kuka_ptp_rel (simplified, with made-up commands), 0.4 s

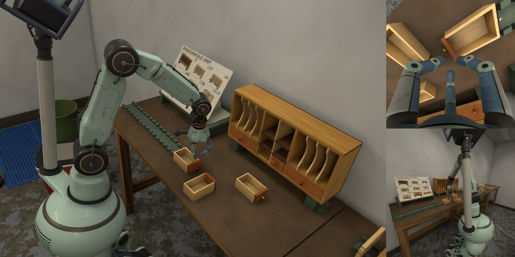R joints 28 8 116 9 46 -52, 355 -185 106, 4 1 -100, 95 31 4, 27, tips 0 -21 147, 19 11 147, -19 11 146. Torso joints 230. Base. Camera -446 -825 943, 63 53 -57, 67 -74 6

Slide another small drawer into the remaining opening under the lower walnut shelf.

PTP_REL {A1 -0.67, A2 -0.15, A3 0.27, A4 -1.77, A5 0.87, A6 1.37}
GRIP(27.0)
